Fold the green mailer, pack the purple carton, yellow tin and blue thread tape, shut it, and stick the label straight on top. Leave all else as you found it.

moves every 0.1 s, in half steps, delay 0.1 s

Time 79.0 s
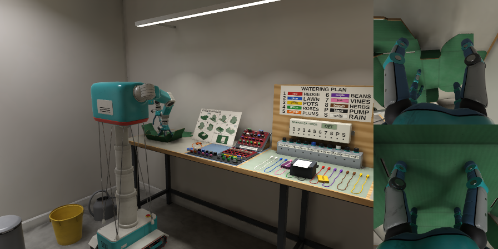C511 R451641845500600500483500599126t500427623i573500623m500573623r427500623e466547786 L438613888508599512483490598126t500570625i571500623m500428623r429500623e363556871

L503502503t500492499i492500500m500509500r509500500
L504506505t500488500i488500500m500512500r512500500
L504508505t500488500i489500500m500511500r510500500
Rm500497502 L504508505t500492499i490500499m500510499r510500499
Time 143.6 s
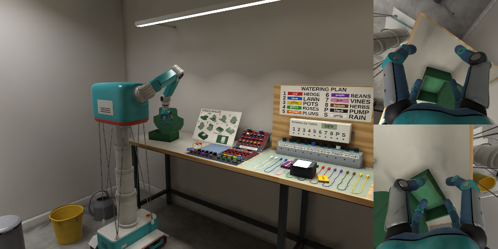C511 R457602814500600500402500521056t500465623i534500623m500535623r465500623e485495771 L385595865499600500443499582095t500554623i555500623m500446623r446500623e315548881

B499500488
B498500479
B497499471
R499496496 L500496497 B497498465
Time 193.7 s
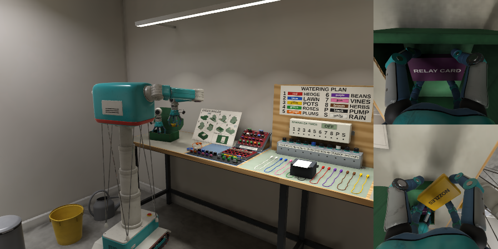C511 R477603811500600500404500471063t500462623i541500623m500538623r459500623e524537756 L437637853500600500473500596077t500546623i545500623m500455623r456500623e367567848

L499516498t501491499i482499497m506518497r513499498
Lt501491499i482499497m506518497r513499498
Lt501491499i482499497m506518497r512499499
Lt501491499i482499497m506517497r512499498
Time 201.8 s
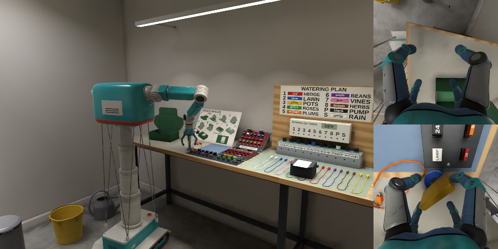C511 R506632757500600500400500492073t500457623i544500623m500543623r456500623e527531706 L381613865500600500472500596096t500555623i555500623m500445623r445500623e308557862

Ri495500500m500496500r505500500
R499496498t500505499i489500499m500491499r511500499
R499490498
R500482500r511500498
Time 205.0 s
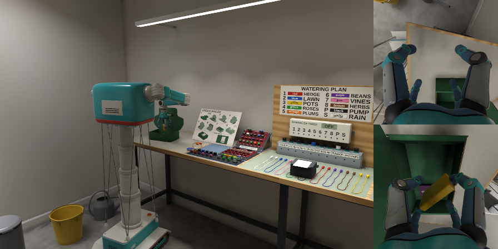C511 R451613842500600500404500472065t500461624i542500623m500539623r458500623e498548787 L381613865500600500472500596096t500555623i555500623m500445623r445500623e308557862

Ri482500496r518500496
hold
Ri481500496r519500496
hold
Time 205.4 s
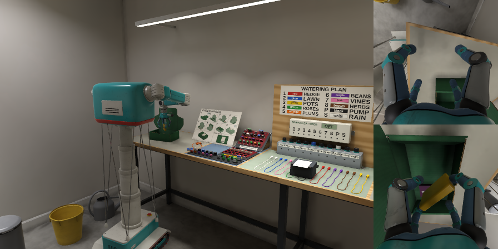C511 R451613841500600500404500472065t500461624i542500623m500539623r458500623e498548786 L381613865500600500472500596096t500555623i555500623m500445623r445500623e308557862

R502516499r520500496
R502550499i480500496
R500574500
R499580498i479500495r521500495
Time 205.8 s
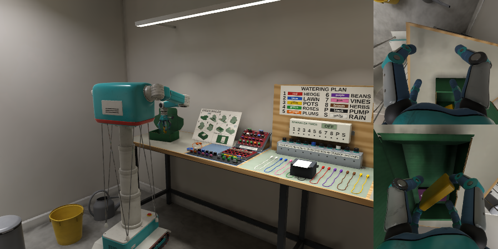C511 R451621841500600500404500473065t500461624i542500623m500539623r458500623e497550786 L381613865500600500472500596096t500555623i555500623m500445623r445500623e308557862

R499570498
R500548500r522500495
R506524500i478500495
R511508501
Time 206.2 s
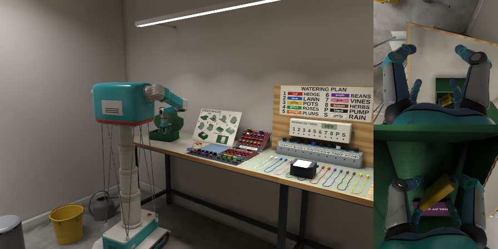C511 R451634842500600500404500472065t500461624i542500623m500539623r458500623e493559785 L381613865500600500472500596096t500555623i555500623m500445623r445500623e308557862

R518498503r523500495
R525500505i478500495
R524504506i477500495
R522510505r524500495
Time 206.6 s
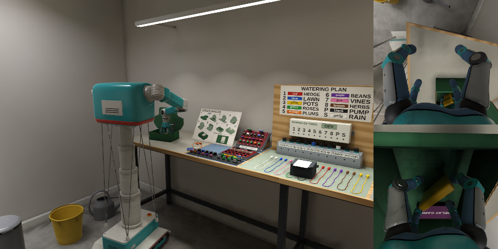C511 R455635843500600500404500472065t500461624i542500623m500539623r458500623e494559785 L381613865500600500472500596096t500555623i555500623m500445623r445500623e308557862

R518516503i477500494r524500494
R513520502i476500494r525500494
R504522499
R499524496
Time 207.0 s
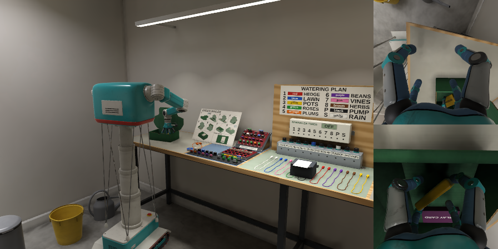C511 R459637844500600500404500473065t500461624i542500623m500539623r459500623e494559784 L381613865500600500472500596096t500555623i555500623m500445623r445500623e308557862

R496520495i474500495
Ri474500494r525500494
Ri473500494
Rr526500494
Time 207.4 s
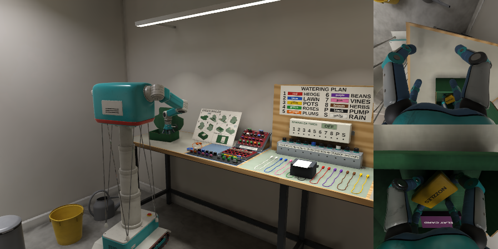C511 R459640844500600500404500472065t500461624i542500623m500539623r459500623e493561784 L381613865500600500472500596096t500555623i555500623m500445623r445500623e308557862

hold
Rt500491500i480500497m500509500r518500497
Rt500485500i488500500m500515500r510500500
Ri491500500r507500501
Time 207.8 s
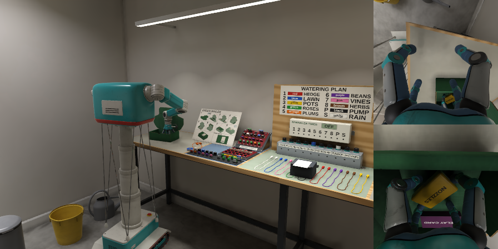C511 R459640844500600500404500472074t500456624i542500623m500544623r458500623e493561784 L381613865500600500472500596096t500555623i555500623m500445623r445500623e309557862

Ri493500500r506500501
Ri495500499r504500500
R499498498i498500500r502500500
R499498498i500500499r500500499
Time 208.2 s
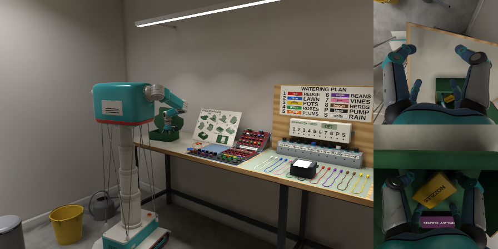C511 R459640844500600500404500472094t500446624i543500624m500554623r457500624e493561784 L381613865500600500472500596096t500555623i555500623m500445623r445500623e308557862

Ri502500500r498500500
Ri504500500r496500500
Ri506500500r494500500
Ri508500500r492500499
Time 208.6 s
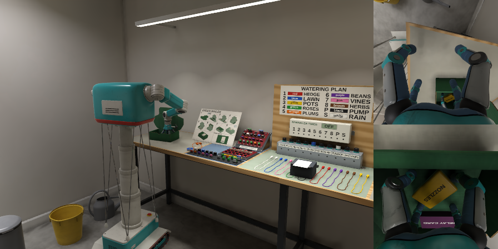C511 R459640844500600500404500472095t500446624i546500624m500554623r455500624e493561784 L381613865500600500472500596096t500555623i555500623m500445623r445500623e308557862

Ri508500500r492500499
Ri505500499
Ri503500499
hold
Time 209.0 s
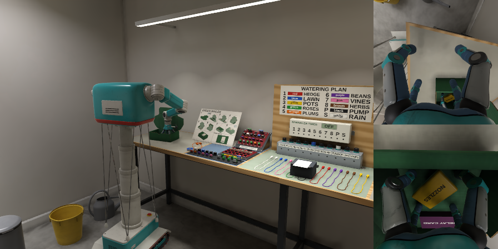C511 R459640844500600500404500472095t500446624i553500623m500554623r446500623e493561784 L381613865500600500472500596096t500555623i555500623m500445623r445500623e308557862

hold
hold
hold
R499484498
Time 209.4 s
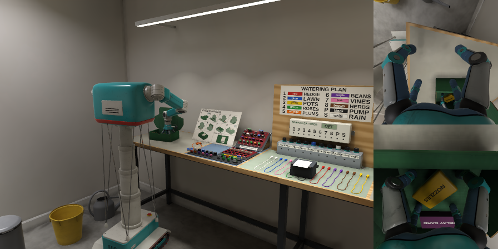C511 R459640844500600500404500472095t500446624i555500623m500554623r446500623e493561784 L381613865500600500472500596096t500555623i555500623m500445623r445500623e308557862

R499466498
R499444498
R499426498
R499418498
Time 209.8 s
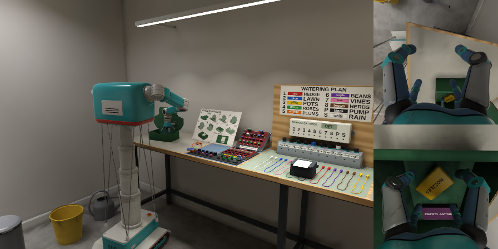C511 R458632844500600500404500473095t500446624i555500623m500554623r446500623e496558784 L381613865500600500472500596096t500555623i555500623m500445623r445500623e308557862

R502422490e526456499
R527450455498504501500
R552480416498506501500
R560496395501506502500
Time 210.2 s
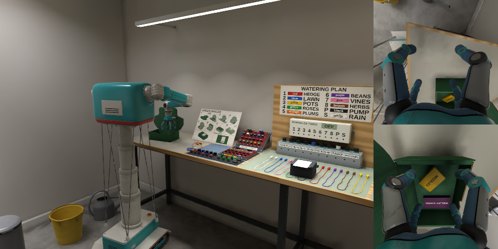C511 R463619837500600500403500474095t500446624i555500623m500554623r446500623e503550781 L381613865500600500472500596096t500555623i555500623m500445623r445500623e309557862

R559500394501506502500
R553502396498508501500
R552504395498508501500
R552508395498506501500
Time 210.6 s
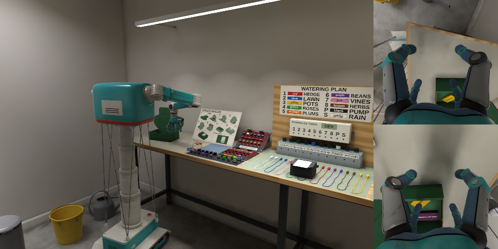C511 R476619815499600501402499480095t500446624i555500623m500554623r446500623e519548761 L381613865500600500472500596096t500555623i555500623m500445623r445500623e308557862

R552512395500506500500
R551514393500506500500
R549516394498506501500
R552518395497508500500
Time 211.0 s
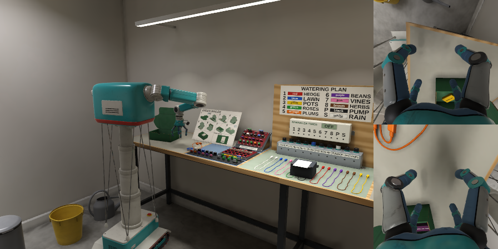C511 R488622792499600501401499484095t500446624i555500623m500554623r446500623e528544738 L381613865500600500472500596096t500555623i555500623m500445623r445500623e308557862

R553520396499508498500
R552522397500506500500
R553524402500506500500
R546522416499506498500
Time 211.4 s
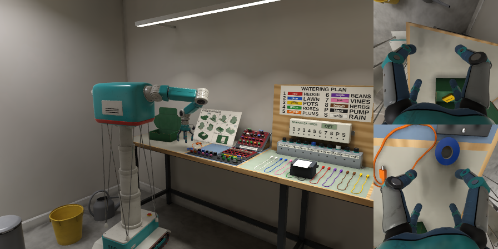C511 R500628769499600501401499489095t500446624i555500623m500554623r446500623e529536716 L381613865500600500472500596096t500555623i555500623m500445623r445500623e308557862

R538518433499506498500
R521508463
hold
hold
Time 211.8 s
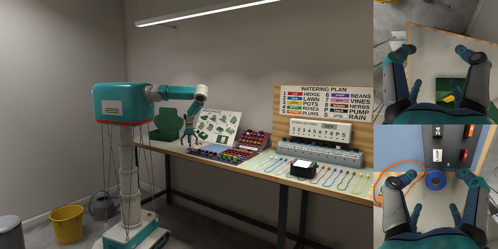C511 R507631757500600500400500492095t500446624i555500623m500554623r446500623e527530705 L381613865500600500472500596096t500555623i555500623m500445623r445500623e308557862

R500498500
R500500500t500505500i495500500m500496500r504500500
R497504500t500506500m500495500r505500500
R496512498i495500500r505500500
R497518497i495500500m500495500r505500500
